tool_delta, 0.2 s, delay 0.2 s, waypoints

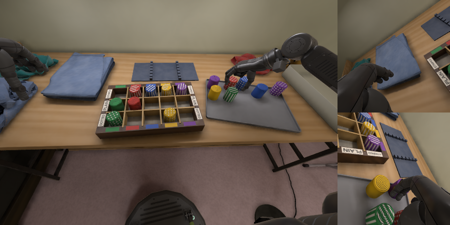R 315 367 449, 0 100 0, -78 0 63, 58, tips 15 10 124, 24 83 125, 7 83 125, -10 40 66, -21 39 59. L -361 229 278, 0 100 0, 19 0 -98, 96, tips 15 12 123, 21 -106 124, 4 -106 125, -13 -107 122, -28 -104 102. Base. Head -11 43. Camera 467, 2 79 61, 100 -3 0

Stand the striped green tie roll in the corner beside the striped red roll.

R496497504500500500501t500501500i500500500m500500500l501500499 L499500500500500500500 B500501500
